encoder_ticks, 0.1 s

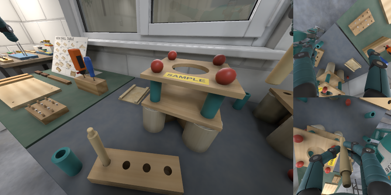R joints 91 75 -57 128 107 -97 -99, 344 -203 313, 0 0 -100, -100 9 0, 5, tips 0 -11 144, 12 11 146, -12 11 146. L joints 110 88 -94 109 -72 83 61, 429 332 294, 0 0 -100, 94 34 0, 126, tips 0 75 146, 12 -74 147, -12 -74 147. Torso joints 474. Base. Head 0 34. Camera 196 0 304, 82 0 -57, 0 -100 0
3082,2907,1405,3505,3268,948,918,5,0,-11,144,12,11,146,-12,11,146,3304,3051,974,3285,1226,2989,2738,126,0,75,146,12,-74,147,-12,-74,147,474,0,0,2048,2050,2440

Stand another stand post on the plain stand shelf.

3037,3015,1417,3479,3270,951,894,0,0,4,137,12,-1,141,-12,-1,140,3303,3049,973,3284,1225,2988,2738,126,0,75,146,12,-74,147,-12,-74,147,474,0,0,2048,2049,2440
